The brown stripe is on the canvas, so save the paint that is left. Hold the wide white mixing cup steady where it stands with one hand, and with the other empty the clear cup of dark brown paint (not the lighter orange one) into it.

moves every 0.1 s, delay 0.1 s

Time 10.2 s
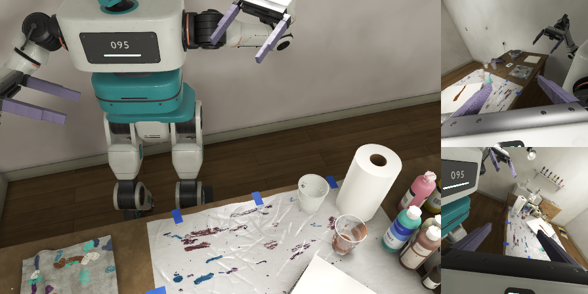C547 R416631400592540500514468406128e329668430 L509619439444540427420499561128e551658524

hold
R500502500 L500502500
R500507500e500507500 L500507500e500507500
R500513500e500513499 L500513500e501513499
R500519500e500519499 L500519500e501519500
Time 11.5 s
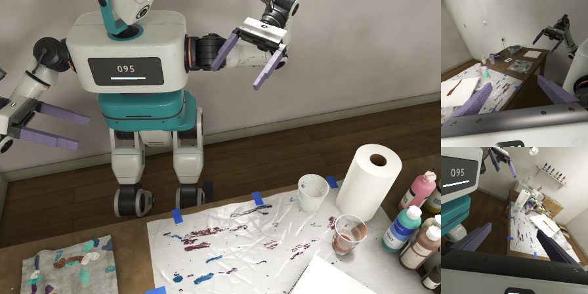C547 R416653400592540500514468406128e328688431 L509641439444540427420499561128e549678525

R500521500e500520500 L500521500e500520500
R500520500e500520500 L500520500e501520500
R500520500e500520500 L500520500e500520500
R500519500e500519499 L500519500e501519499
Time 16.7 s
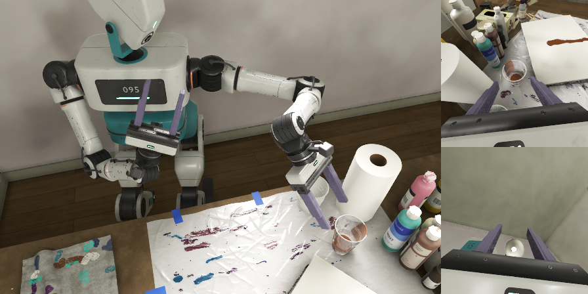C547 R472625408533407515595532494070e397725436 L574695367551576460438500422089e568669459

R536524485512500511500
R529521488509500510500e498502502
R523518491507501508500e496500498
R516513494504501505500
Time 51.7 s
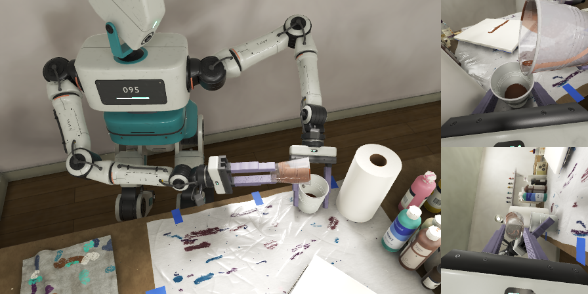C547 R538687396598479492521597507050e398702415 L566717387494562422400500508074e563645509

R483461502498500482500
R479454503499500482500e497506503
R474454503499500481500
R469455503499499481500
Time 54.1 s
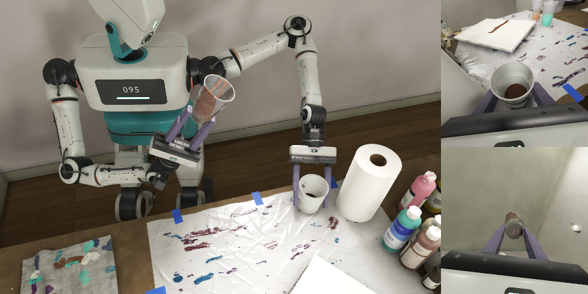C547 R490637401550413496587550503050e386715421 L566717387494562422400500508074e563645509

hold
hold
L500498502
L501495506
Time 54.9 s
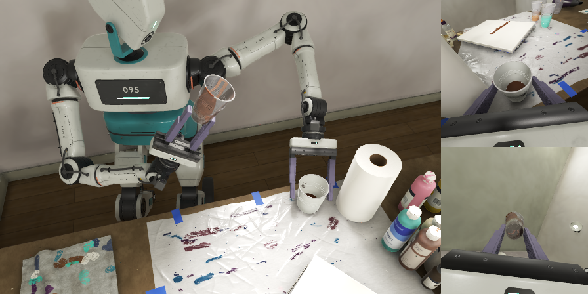C547 R490637401550413496587550503050e386715421 L566712393494562421400500508096e559645516

L498464534500504501500
L489459525499511503500
L481455514499516505500
L476453506498519505500
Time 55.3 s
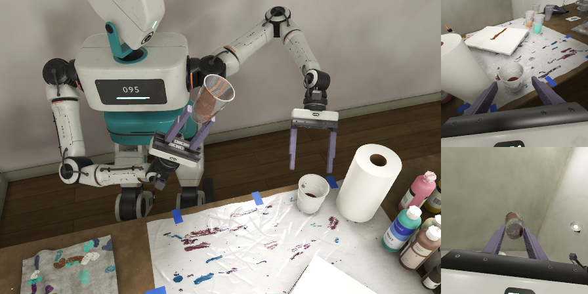C547 R490637401550413497587550503050e386715421 L565697407487561422401499515096e550649531

L473453501498519505500
L472454499498519506500
L472454497498519506500
L472454496498519505500
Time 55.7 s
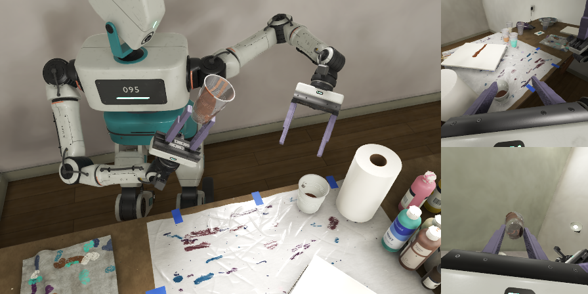C547 R490637401550413496587550503050e386715421 L555679409465558426408493538096e555654527

L472455496498519505500
L472455495498519505500
L472455495498518506500
L471456495498518506500
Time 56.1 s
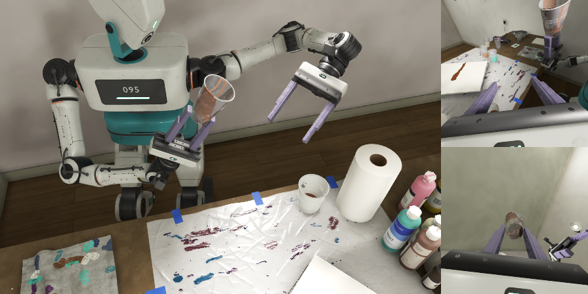C547 R490637401550413496587550503050e386715421 L542656407439552440426487566096e563654512

L471457495498518505500e518515437
L472459495499518505500
L472460495498517506500
L471462495498517506500
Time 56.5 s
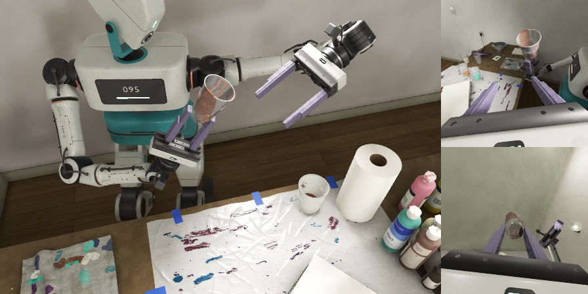C547 R490637401550413496587550503050e386715421 L529637405421545459447484584096e571660485

L470464496498516505500e485501425
L470471496499514504500e485491449
L475480497499511503500
L482491497499508502500
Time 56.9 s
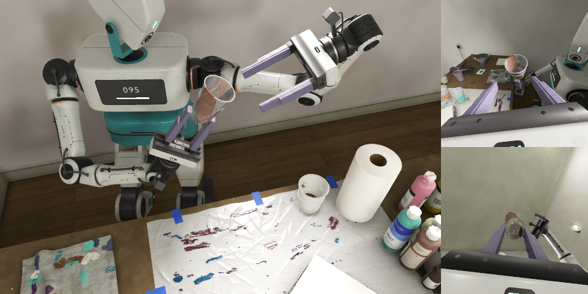C547 R490637401550413496587550503050e386715421 L517622404410539478470483594096e566662454

L489498498499504502500
hold
L499500501
hold
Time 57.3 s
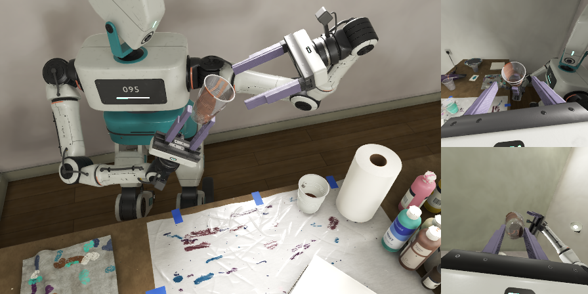C547 R490637401550413496587550503050e386715421 L511620403408536484477483596096e564661449

L500500500
hold
hold
hold
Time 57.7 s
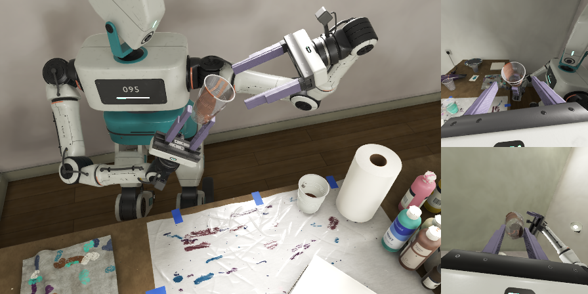C547 R490637401550413496587550503050e386715421 L511620403408536484477483596096e564661449

hold
hold
hold
L499500500500501500500
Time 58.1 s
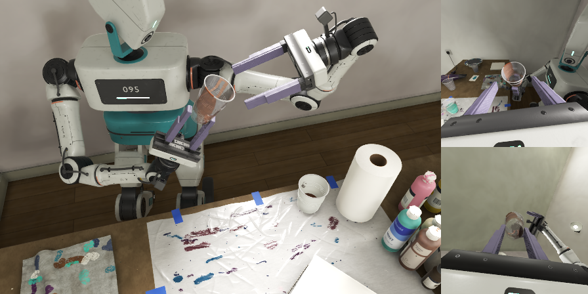C547 R490637401550413496587550503050e386715421 L511620403408536484477483596096e564661449

L496501499
L491504498
L484507497
L478509496
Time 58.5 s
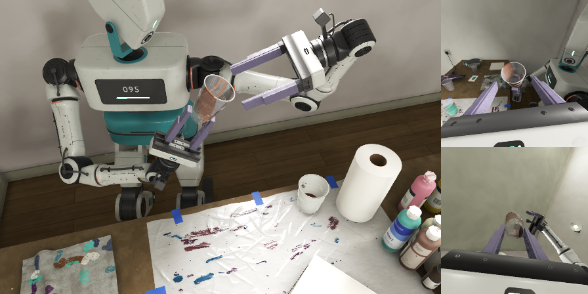C547 R490637401550413496587550503050e386715421 L509621403408536485478483596096e564662449

L474510495
L473510495
L475510496
L477509496500500500497
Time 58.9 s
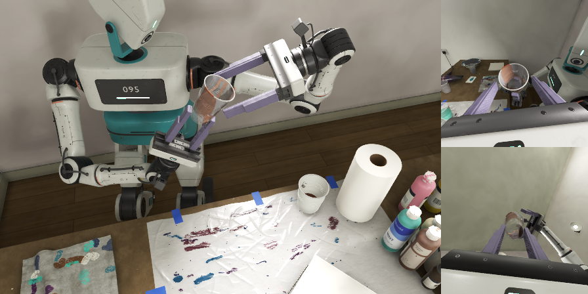C547 R490637401550413496587550503050e386715421 L500624401408536485478483596096e565665449

L481507497
L485506498
L490504499
L494503499500500500496
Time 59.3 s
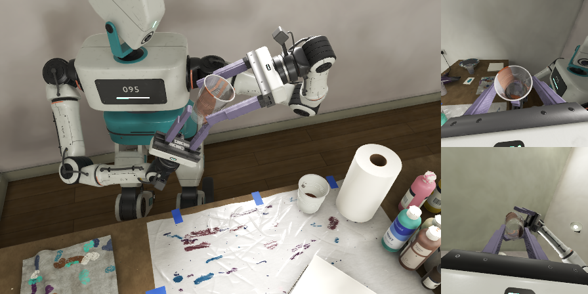C547 R490637401550413496587550503050e386715421 L490628399408536485478483596096e564667449

hold
L499500500500500500497
L500500500
L500500500500500500497
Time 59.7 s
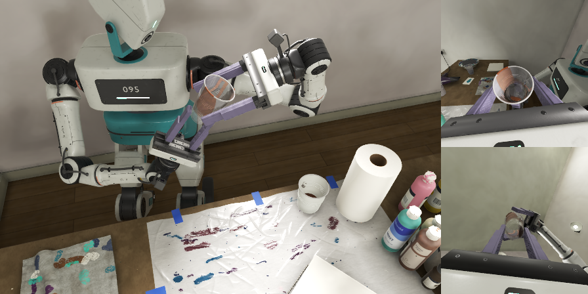C547 R490637401550413496587550503050e386715421 L488629399408536485478483596089e564667448

hold
L500500500500500500497
hold
L500500500500500500497
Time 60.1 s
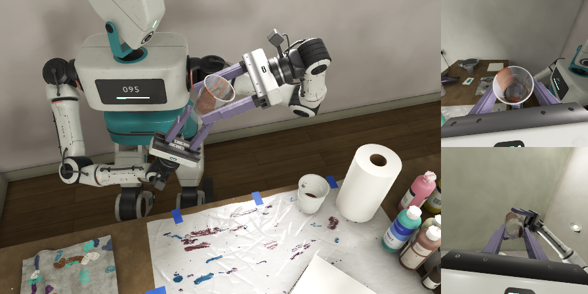C547 R490637401550413496587550503050e386715421 L488629399408536485478483596083e564667448

hold
L500500500500500500497
hold
L500500500500500500497
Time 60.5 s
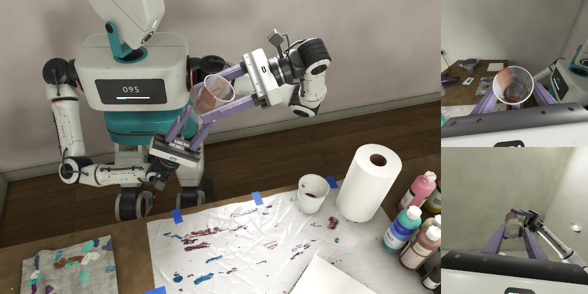C547 R490637401550413496587550503050e386715421 L488629399408536485478483596077e564667448

hold
L500500500500500500497
hold
L500500500500500500497
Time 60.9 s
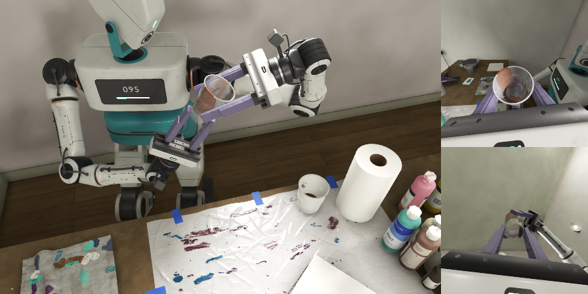C547 R490637401550413496587550503050e386715421 L488629399408536485478483596071e564667448

hold
hold
hold
hold
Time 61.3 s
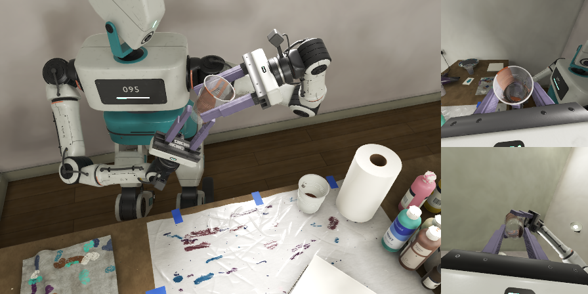C547 R490637401550413496587550503051e386715421 L488629399408536485478483596069e564667448

R500500500500500500534
hold
hold
hold
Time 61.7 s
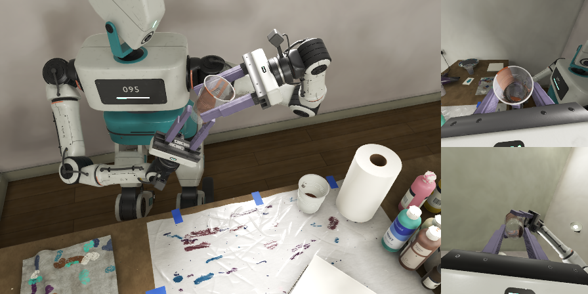C547 R490637401550413496587550503059e386715421 L488629399408536485478483596069e564667448

hold
hold
L502497500
L505493499
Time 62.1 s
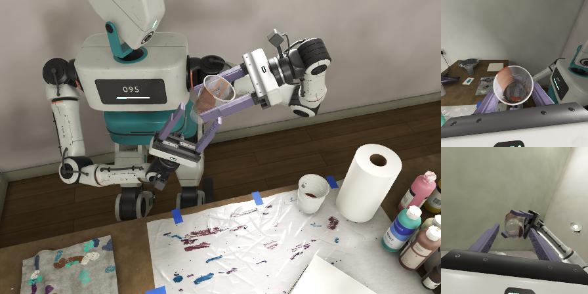C547 R490637401550413496587550503085e386715421 L488629399408536485478483596069e564667448

L511486498
L520478495
L528475491501497500500
L532480487503492499500
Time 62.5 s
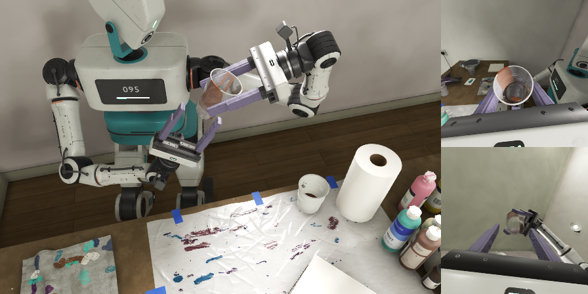C547 R490637401550413496587550503085e386715421 L494623398408536485478483596069e562664445

L534487484504486498500
L534493481504483497500
L534500480504482497500
L534507480504481497500
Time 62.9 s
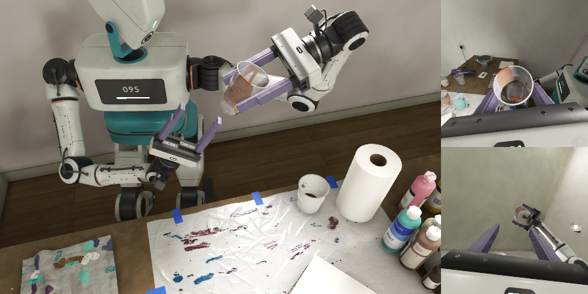C547 R490637401550413496587550503085e386715421 L508617391413540471461479590069e561657444

L533514482505481497500
L531519483505482497500
L528523485504482497500
L527526486504482497500
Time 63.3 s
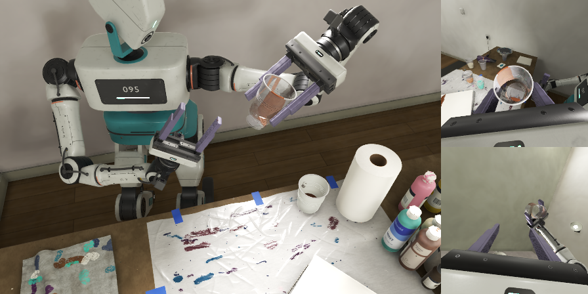C547 R490637401550413496587550503085e386715421 L522622383426546452437475574069e564657450

L526528488505482497500
L525529488505482497500
L524530490505482497500
L523531491505482497500
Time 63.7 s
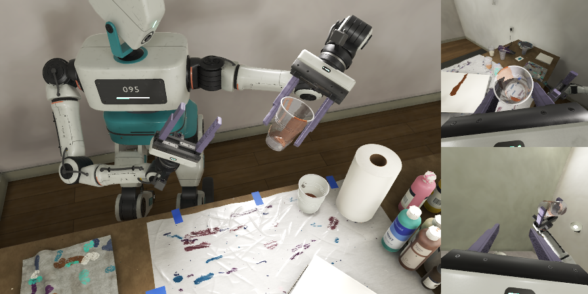C547 R490637401550413496587550503085e386715421 L534634378443553437419474552069e569661461

L522531491504482497500
L521532492504482497500
L521533493505482497500
L521532493505482497500
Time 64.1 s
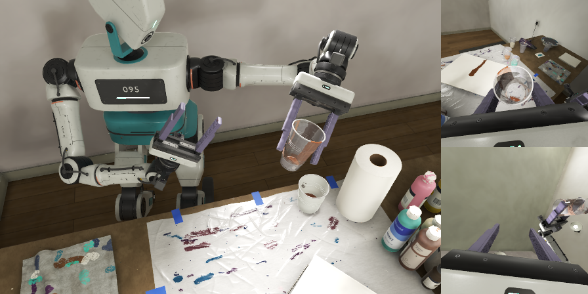C547 R490637401550413496587550503085e386715421 L544648374464560428407475526069e571662474

L521532493505482497500
L521532493505482497500
L521532493505482497500
L521532493505482497500
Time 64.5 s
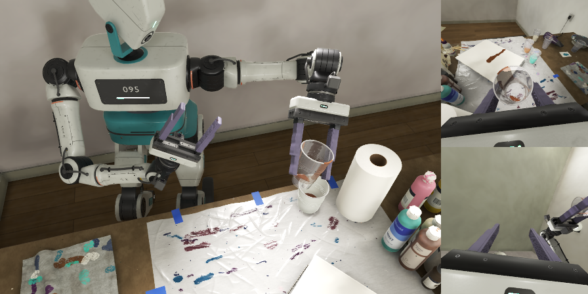C547 R490637401550413496587550503085e386715421 L553662371487566426402479498069e571662480

L522532493504482497500
L522532493504482497500
L522531493505482497500
L521531493505482497500
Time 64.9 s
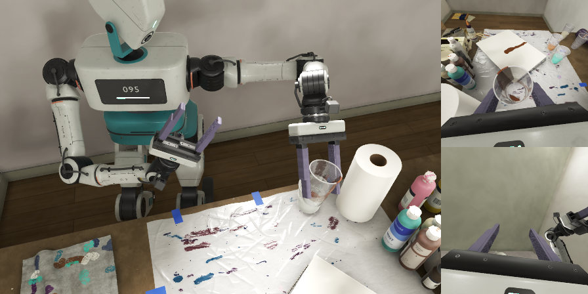C547 R490637401550413496587550503085e386715421 L562676368510571430406484470069e571662480

L522530492505481497500
L522529492505481497500
L521530491505482497500
L522529491504482497500e496509474
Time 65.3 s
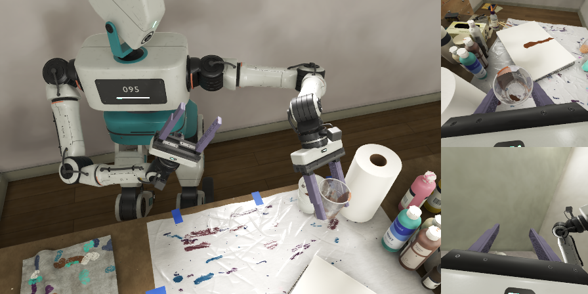C547 R490637401550413496587550503085e386715421 L572689364531575442418491444069e570666470

L521528492504483497500
L520525491504485497500
L518524491503489498500
L516522490
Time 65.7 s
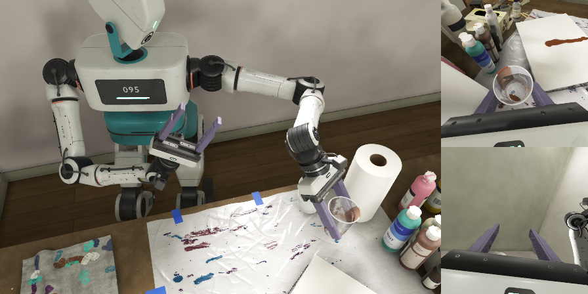C547 R490637401550413496587550503085e386715421 L581702360547577457434499425069e568671459

L513517491500499499500
L508511493
L504505496
L502501499
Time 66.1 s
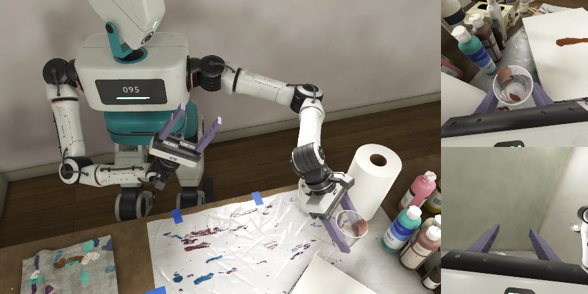C547 R490637401550413496587550503085e386715421 L587709357550577461438500422069e567673455

hold
hold
hold
hold
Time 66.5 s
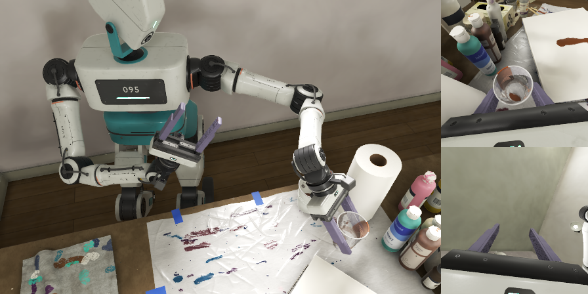C547 R490637401550413496587550503085e386715421 L587710356550577460438500422069e567673455

L500500500
hold
hold
hold
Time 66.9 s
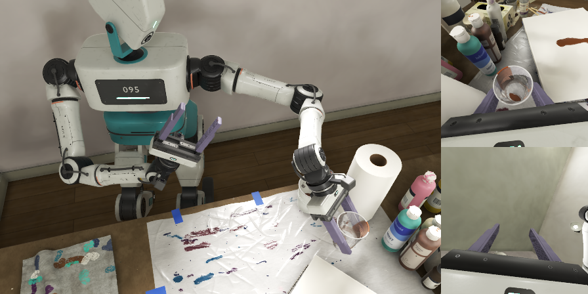C547 R490637401550413496587550503085e386715421 L587710356550577460438500422069e567673456

L500503500
L499506500
L499508500
L500509500
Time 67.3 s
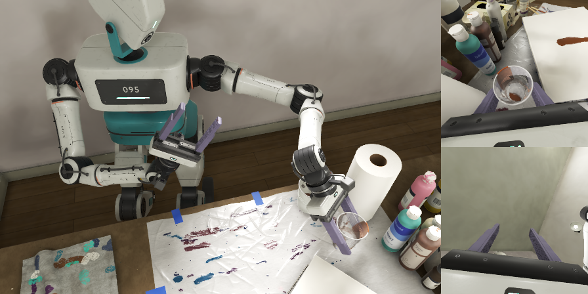C547 R490637401550413496587550503085e386715421 L587711356550577460438500422069e567673456

L500508500
L500505500
hold
hold
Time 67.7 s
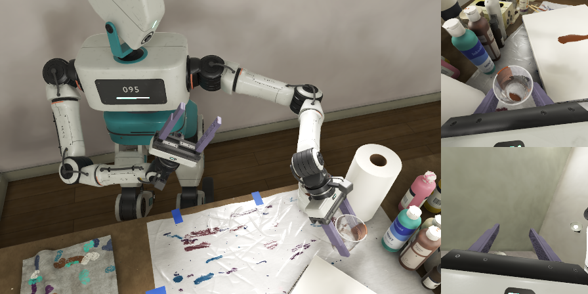C547 R490637401550413496587550503085e386715421 L587713356551576460438500422069e567674456

L500503500500500501536
hold
hold
L500501499500500500500
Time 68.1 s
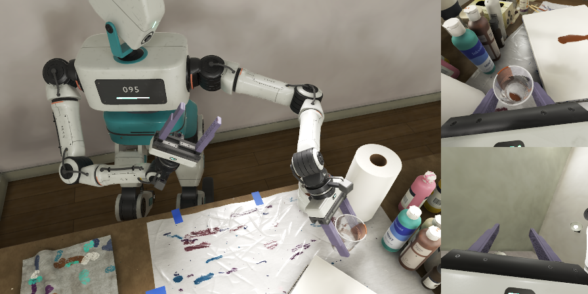C547 R490637401550413496587550503085e386715421 L587714356550577460438500422081e567674456

hold
hold
L498498501
L496495503
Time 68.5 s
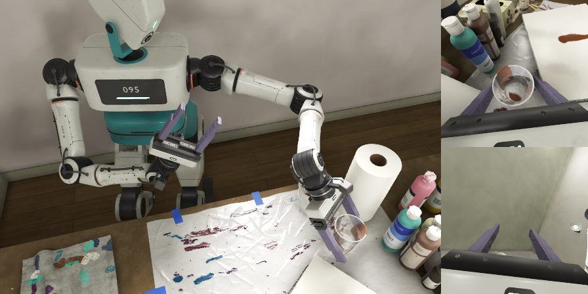C547 R490637401550413496587550503085e386715421 L587714356550577460438500422105e567674456

L493489506
L489481509
L485474512
L482470514
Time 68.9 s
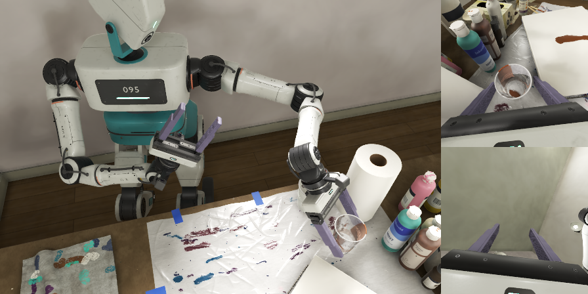C547 R490637401550413496587550503085e386715421 L584709359550577460438500422105e567673457

L481467515
L482466515
L484468514
L485471511
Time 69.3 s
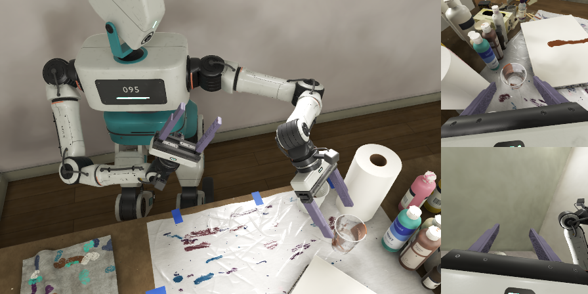C547 R490637401550413496587550503085e386715421 L576695365550576460438500422105e568670458

L489477508
L493485505
L496492503
hold
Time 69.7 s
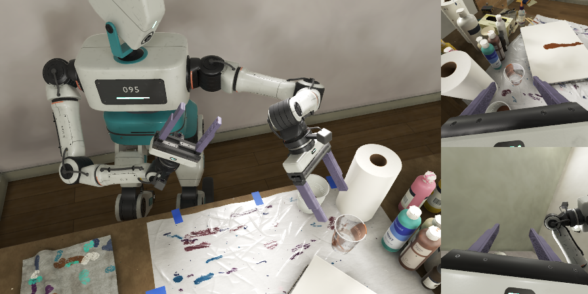C547 R490637401550413496587550503085e386715421 L571685369550577460438500422105e567668455

hold
hold
hold
hold
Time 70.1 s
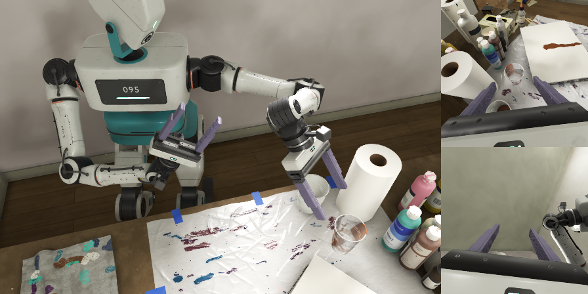C547 R490637401550413496587550503085e386715421 L571684369550577460438500422105e567668455

hold
hold
hold
hold
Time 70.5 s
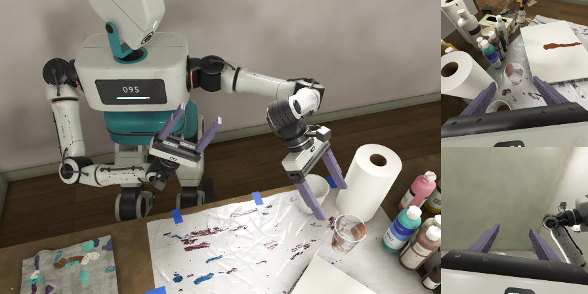C547 R490637401550413496587550503085e386715421 L571684369550577460438500422105e567668455

hold
hold
hold
hold
